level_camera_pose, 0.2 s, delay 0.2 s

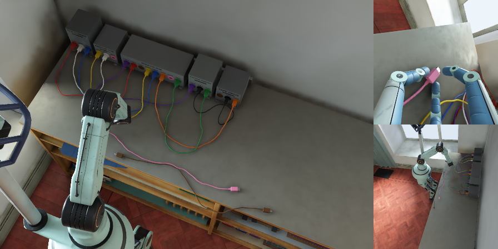R -445 1671 799, -71 69 14, -17 -37 91, 32, tips 0 -23 146, 21 12 146, -21 12 147. Base. Camera 2512, 0 90 43, 100 0 0
R389918450429569514483463591032t500500500i500500500m500500500 B500500500

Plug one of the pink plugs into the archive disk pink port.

R389919450429569514483463591013t500508500i493496500m508496500
